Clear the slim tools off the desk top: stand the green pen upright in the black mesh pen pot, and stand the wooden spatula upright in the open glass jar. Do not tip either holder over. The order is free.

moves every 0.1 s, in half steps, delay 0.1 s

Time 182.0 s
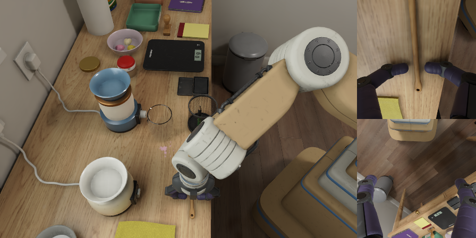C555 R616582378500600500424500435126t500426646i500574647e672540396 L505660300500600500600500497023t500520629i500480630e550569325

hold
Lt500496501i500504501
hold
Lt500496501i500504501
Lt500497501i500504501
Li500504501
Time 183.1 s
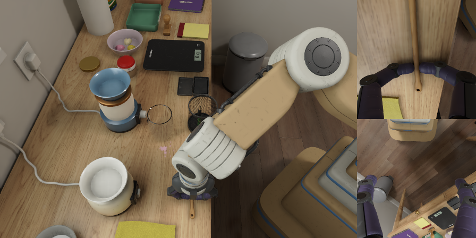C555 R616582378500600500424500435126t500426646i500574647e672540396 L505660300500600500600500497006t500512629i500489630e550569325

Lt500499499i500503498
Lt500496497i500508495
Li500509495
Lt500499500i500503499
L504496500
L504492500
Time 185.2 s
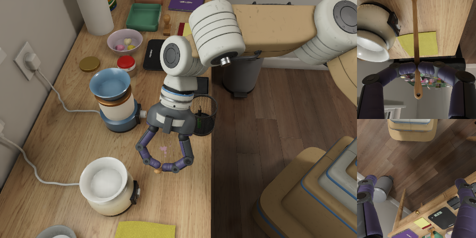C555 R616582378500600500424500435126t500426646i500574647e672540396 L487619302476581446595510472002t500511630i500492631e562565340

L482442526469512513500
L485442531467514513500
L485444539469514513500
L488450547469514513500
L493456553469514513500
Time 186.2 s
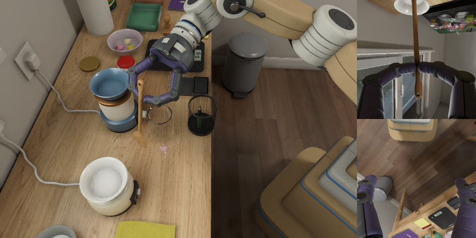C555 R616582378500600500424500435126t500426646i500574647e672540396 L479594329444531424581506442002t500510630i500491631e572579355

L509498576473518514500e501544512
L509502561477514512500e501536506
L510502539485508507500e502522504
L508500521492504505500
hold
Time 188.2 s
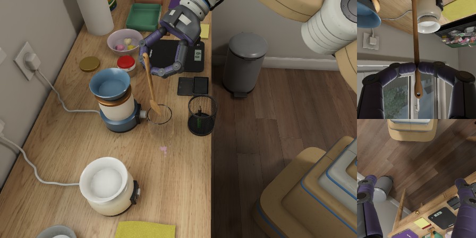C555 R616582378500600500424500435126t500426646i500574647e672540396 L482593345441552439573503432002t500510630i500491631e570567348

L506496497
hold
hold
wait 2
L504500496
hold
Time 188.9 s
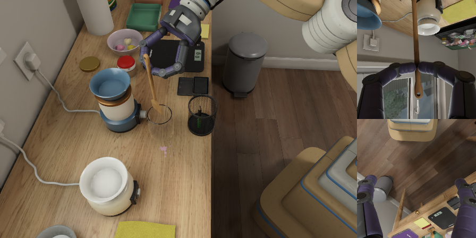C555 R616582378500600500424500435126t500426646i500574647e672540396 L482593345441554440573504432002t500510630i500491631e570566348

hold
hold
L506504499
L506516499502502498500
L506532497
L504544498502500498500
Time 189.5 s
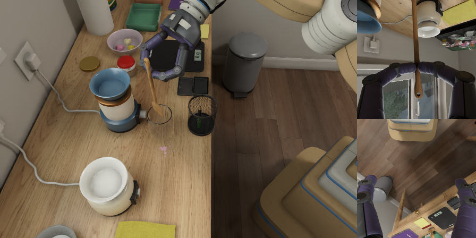C555 R616582378500600500424500435126t500426646i500574647e672540396 L482596345441555441573503431002t500510630i500491631e571567349

L504556496
L503562492
L503560490
L503552490
L501542490
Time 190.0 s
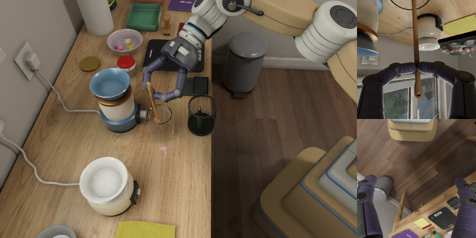C555 R616582378500600500424500435126t500426646i500574647e672540396 L482613343442556441573503432002t500510630i500491631e573577355

L501532492
L503516494
L506506497
hold
L504498498
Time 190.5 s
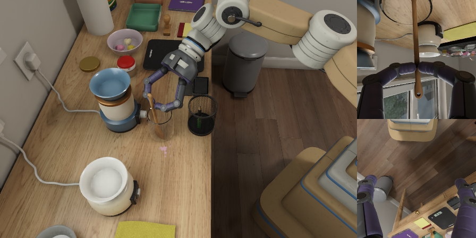C555 R616582378500600500424500435126t500426646i500574647e672540396 L481619342442556441573503432002t500510630i500491631e574583357

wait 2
Lt500492495i500511494
Lt500497498i500504498
Lt500501500i500499500
Lt500504500i500497500
Lt500506500i500494500
Lt500509500i500489500
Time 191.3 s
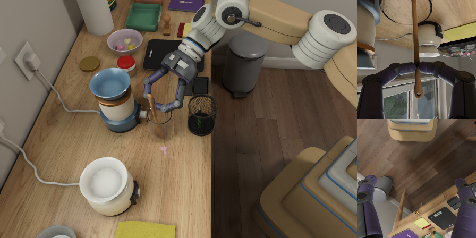C555 R616582378500600500424500435126t500426646i500574647e672540396 L481619342442556441573503432004t500512630i500491631e574583357

Li500491500
Lt500503500
Li500498500
hold
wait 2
L506492499
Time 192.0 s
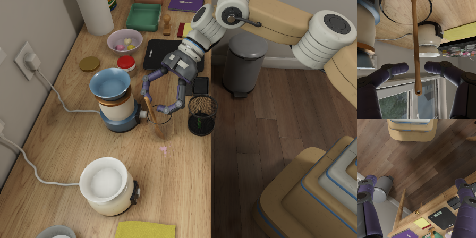C555 R616582378500600500424500435126t500426646i500574647e672540396 L481619342442556441573503432023t500520630i500480631e574583357

L508488503
L515480509
L519472512
L524458520
L528450526
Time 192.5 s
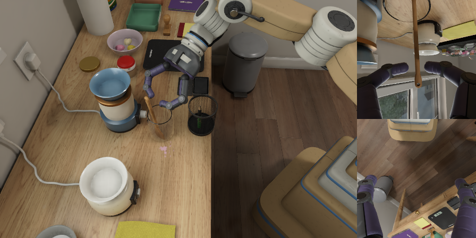C555 R616582378500600500424500435126t500426646i500574647e672540396 L483617344442556441573503432023t500520630i500480631e575581357

L535440529e507454487
L537432531e507450483
L537434529
L530446523
L524458516
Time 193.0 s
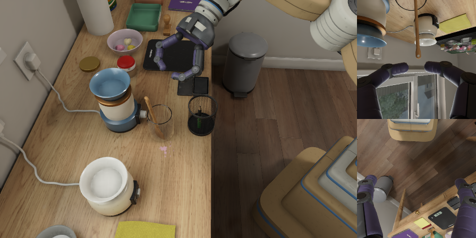C555 R616582378500600500424500435126t500426646i500574647e672540396 L491600353442556441573503431023t500520630i500480631e578569354

L517472509
L508486503
hold
L504498498
hold
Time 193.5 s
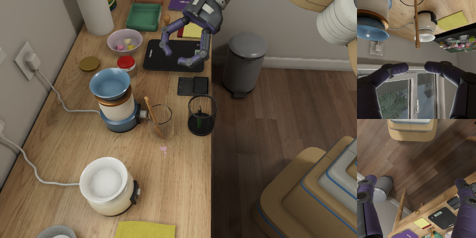C555 R616582378500600500424500435126t500426646i500574647e672540396 L494594355442556441573503432023t500520630i500480631e577565352

hold
hold
hold
hold
hold
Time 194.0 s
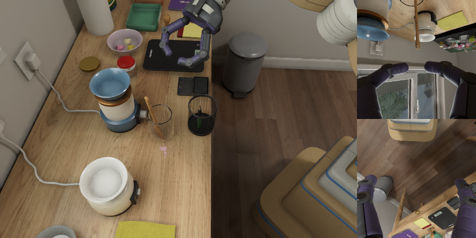C555 R616582378500600500424500435126t500426646i500574647e672540396 L494594355442556441573503432023t500520630i500480631e578565352

hold
hold
hold
hold
hold
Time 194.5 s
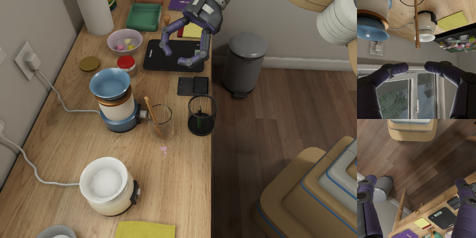C555 R616582378500600500424500435126t500426646i500574647e672540396 L494594355442556441573503432023t500520630i500480631e578565352

done
